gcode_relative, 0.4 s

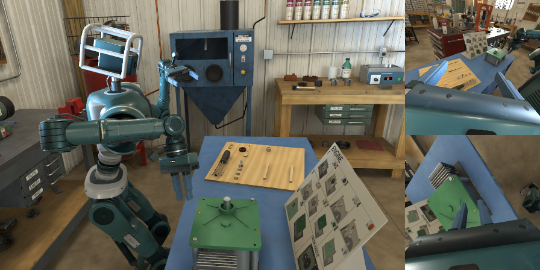R 222 -516 193, 6 -37 -93, -73 62 -30, 25. L 346 173 391, 41 -88 -24, -91 -39 -12, 110. Base. Camera 142 -1270 682, 17 91 -37, 98 -20 -4

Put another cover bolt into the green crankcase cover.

T1 G91 G1 X72.0 Y44.8 Z-4.6 A-0.1 B2.4 C16.2 S25.0
